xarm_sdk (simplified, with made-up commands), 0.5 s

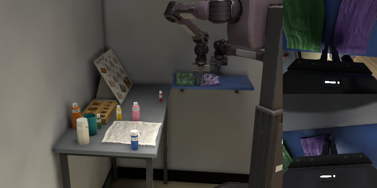R 544 -186 102, 18 -10 -98, -58 -81 -2, 4. L 448 31 102, 8 -6 -99, -58 -81 0, 12. Base. Camera -1112 1231 688, 85 -43 -32, -46 -89 -2
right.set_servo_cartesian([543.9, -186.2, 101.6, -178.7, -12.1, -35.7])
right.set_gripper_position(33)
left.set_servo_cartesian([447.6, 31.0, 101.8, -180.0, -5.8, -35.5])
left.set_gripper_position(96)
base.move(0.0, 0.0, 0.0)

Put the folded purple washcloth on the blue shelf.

right.set_servo_cartesian([544.1, -186.3, 101.7, -178.8, -12.1, -35.6])
right.set_gripper_position(149)
left.set_servo_cartesian([448.3, 33.9, 103.1, -179.8, -6.2, -35.6])
left.set_gripper_position(119)
base.move(0.1, 0.2, 0.0)
